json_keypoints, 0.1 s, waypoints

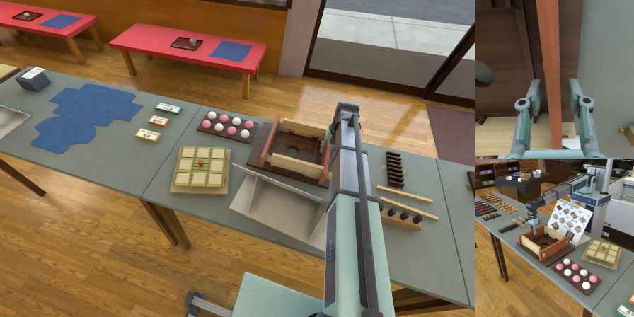R 785 30 80, 0 0 -100, -1 -100 0, 38. Base. Camera 25 195 886, 57 20 -79, 33 -94 0
{"arm": {"points": [784.8, 30.3, 200.4, 785.0, 58.9, 80.4, 784.2, 1.3, 80.5]}, "base": [0.0, 0.0, 0.000]}

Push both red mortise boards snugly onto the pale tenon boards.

{"arm": {"points": [785.3, 30.3, 178.8, 785.3, 59.1, 58.8, 784.2, 1.5, 58.8]}, "base": [0.1, -0.1, 0.000]}
